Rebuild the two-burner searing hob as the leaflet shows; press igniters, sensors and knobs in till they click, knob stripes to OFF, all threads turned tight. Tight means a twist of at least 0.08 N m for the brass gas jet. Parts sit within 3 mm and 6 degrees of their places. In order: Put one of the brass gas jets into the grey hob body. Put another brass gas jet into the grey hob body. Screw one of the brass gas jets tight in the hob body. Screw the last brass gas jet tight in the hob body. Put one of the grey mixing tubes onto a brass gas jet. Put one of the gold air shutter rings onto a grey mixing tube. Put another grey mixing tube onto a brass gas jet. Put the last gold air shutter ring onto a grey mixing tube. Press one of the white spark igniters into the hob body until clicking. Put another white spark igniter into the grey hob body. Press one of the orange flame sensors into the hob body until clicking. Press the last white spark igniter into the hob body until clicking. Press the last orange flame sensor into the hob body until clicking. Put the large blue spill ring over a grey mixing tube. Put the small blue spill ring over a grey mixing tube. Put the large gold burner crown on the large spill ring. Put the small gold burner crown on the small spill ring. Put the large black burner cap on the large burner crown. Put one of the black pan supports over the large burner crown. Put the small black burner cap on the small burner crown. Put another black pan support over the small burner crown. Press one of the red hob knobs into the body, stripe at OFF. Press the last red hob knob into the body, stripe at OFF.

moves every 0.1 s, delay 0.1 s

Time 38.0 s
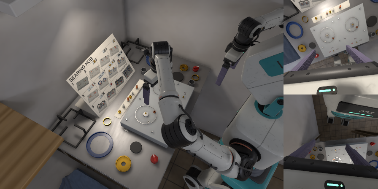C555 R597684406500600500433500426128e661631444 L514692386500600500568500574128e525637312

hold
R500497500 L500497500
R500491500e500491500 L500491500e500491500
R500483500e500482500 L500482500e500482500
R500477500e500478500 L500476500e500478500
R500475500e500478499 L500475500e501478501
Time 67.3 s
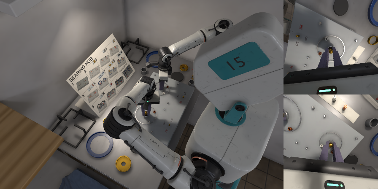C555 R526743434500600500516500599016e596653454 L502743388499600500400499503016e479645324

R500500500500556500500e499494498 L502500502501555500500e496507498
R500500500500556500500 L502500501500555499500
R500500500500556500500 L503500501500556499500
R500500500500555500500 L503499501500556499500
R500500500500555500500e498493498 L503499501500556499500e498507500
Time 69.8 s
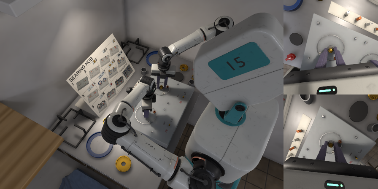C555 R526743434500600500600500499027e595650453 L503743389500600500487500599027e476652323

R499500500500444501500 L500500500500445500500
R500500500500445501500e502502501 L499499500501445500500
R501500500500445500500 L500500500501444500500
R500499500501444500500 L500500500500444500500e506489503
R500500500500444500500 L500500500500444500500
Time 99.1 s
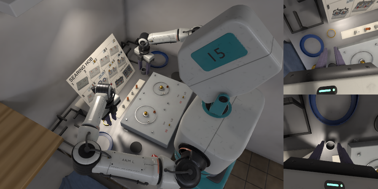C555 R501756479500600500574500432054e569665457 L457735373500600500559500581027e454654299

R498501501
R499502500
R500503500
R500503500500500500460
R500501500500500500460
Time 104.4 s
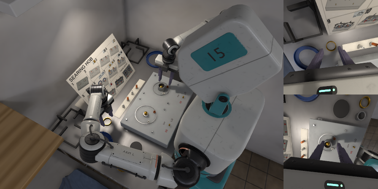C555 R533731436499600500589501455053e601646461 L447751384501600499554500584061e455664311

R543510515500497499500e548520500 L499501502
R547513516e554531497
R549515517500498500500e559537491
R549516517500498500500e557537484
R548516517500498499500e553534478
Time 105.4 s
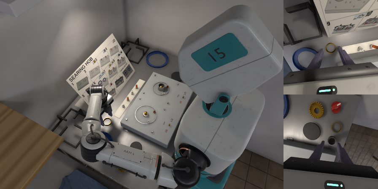C555 R577747452499600500592501462053e652675447 L447752384500600500554500584061e456665312

hold
hold
hold
R500511501 L500510501
R501522502 L500520502
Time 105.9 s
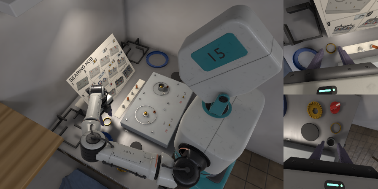C555 R577750452500600501592500462053e652675446 L446754385500600500554500584061e456666313

R501522502 L500520501
R500514501 L500512500
R500507499 L500506500
R500502500500500500500
hold
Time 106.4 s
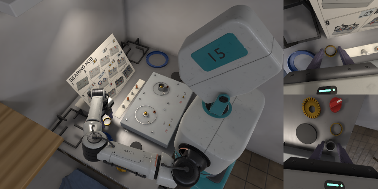C555 R578757452500600500592500462053e651674447 L446759385500600500554500584061e456669314

R499500500500500500460 L500502500500500500460
R499500500500500500460 L500502500500500500460
R500500500500500500460 L500502500500500500460
hold
L500502499500500500490
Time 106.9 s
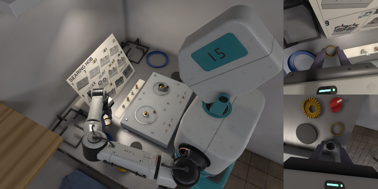C555 R578757453500600500592500462042e651674447 L446759385500600500554500584047e456669314

R500500500500500500490 L500502499500500500490
R500498500500500500490 L500502499499500500490
R500489500500500500490
R499478500
R498473499
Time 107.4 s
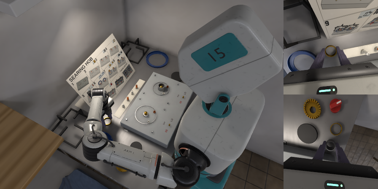C555 R578753453500600500592500462039e652675447 L446759385500600500554500584047e456669314

R497472498500499499500
R492476493499498499500
R486480488499497500500
R478484482500496500500
R472488477500496500500
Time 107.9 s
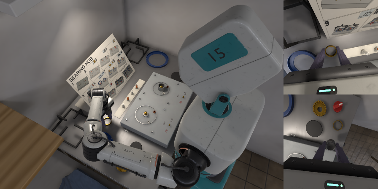C555 R573740449500600500594500465039e649673449 L446759385500600500554500584047e456669314

R467491472500496500500
R464492469499497500500
R462493467499497500500
R460493467499496501500
R459494467499496501500
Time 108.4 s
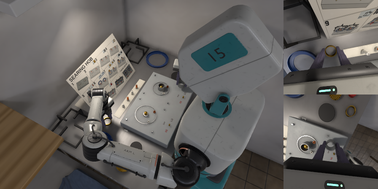C555 R554735433501600501596499472039e626661461 L446759385500600500554500584047e456669314

R459493467500497501500
R460493466500497500500
R460493467499496501500e442483492
R460494467499496501500e446486489
R460493467499496501500e448491485
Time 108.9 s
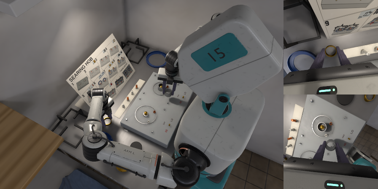C555 R532732414501600501598499478039e592651462 L446759385500600500554500584047e456669314

R460493467500496501500e449493481
R461494468500496501500e453494478
R463495469499497501500
R465497471499497501500
R470501476500496501500
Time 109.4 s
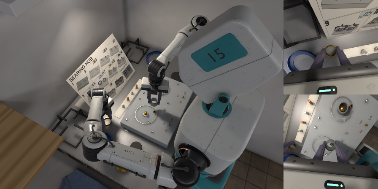C555 R511729396501600500599499485039e565647451 L446759385500600500554500584047e456669314

R477506481500496500500
R485512488
R491515494500499501500
R496510498500499501500
hold
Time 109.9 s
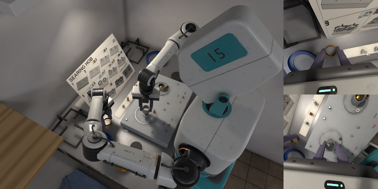C555 R502734389500600501599500490039e552650443 L446759385500600500554500584047e456669314

R500500500
hold
R500502500
R500511500
R500520499
R500518499
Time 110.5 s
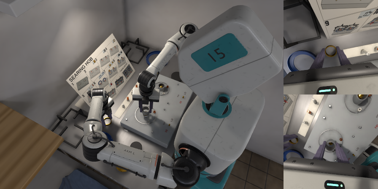C555 R502737389500600500600500490039e551652443 L446759385500600500554500584047e456669314

R500512500
R500508501
R500507500
R500505500
hold
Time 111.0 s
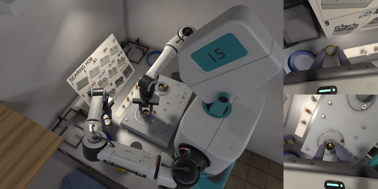C555 R502743388500600500600500490039e550655443 L446759385500600500554500584047e456669314

hold
R499501500500500500513
hold
hold
R500501501
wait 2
R500493500 L500496499
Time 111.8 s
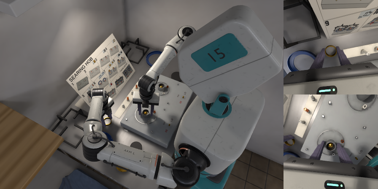C555 R502743388500600500600500490052e550655443 L446759385500600500554500584047e456669314

R500481500 L500487499
R500473500500500500509 L502478500
R502472501 L507476500e500484497
R506477505 L513477501e501482497
R512484511500501500500 L519479502500501500500
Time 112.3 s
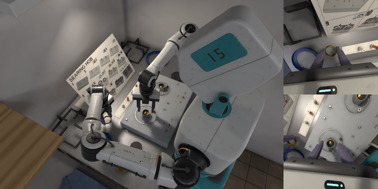C555 R502733389500600500600500490061e552651443 L448752385500600500554500584047e456665313

R518491517 L527480502
R524497522500502500500 L536481503500501499500
R531502527e534498522 L542483503
R535506532500501499500e540501523 L546484503500501499500
R537508535500501499500e546505523 L548484504500502500500
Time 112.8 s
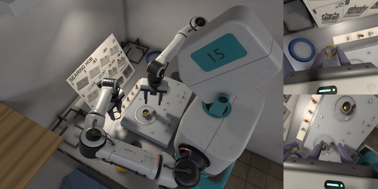C555 R513729399499600500599501488061e566648452 L464741386500600500555500583047e457657313

R538509535500502500500 L548484504
R538509535 L547485503499501499500
R538509534500501499500 L546486503
R538509534 L542489502500501499500
R538509535501502499500 L536494502500502500500
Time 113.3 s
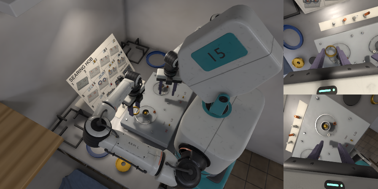C555 R534734418499600499599501486061e594653463 L490733388500600500557500582047e461650320

R538509535 L526502502
R538509535 L516510502
R538510535500501499500 L508511501
R538509535500502499500 L503506500
R538509535
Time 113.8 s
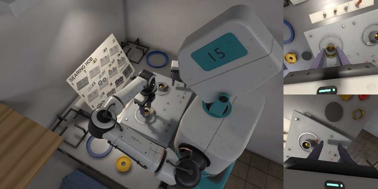C555 R555739437500600499599500483061e626663461 L502734389500600500558501581047e464650327

R538509535501502500500
R537509534
R537509535501501499500
R535511532501501499500e526516477
R530513527501502499500e520512482
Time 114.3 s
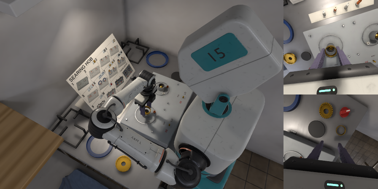C555 R576744456499600499598501481061e651672448 L502735389500600500558500581047e464650326

R521516521e513506488
R514519513e506502494
R507515506e503502497
R502507502
hold
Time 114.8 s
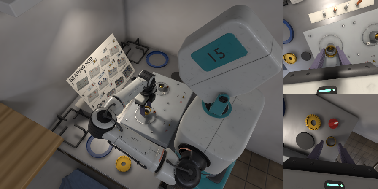C555 R586752465500600500598500479061e657676442 L502735389500600500558500581047e464650327

hold
hold
hold
R500505502 L499505500
R501511503 L498510501
R501512502 L498513501
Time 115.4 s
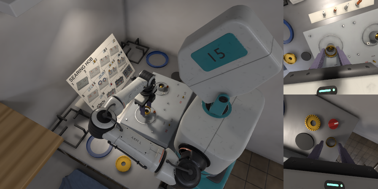C555 R586753466500600500598500479061e657676442 L502735389500600500558500581047e464651327

R501510500500501500500 L500513500
R500509500 L501513500
R500508500 L500514500
R500505500 L500514500
L500513500
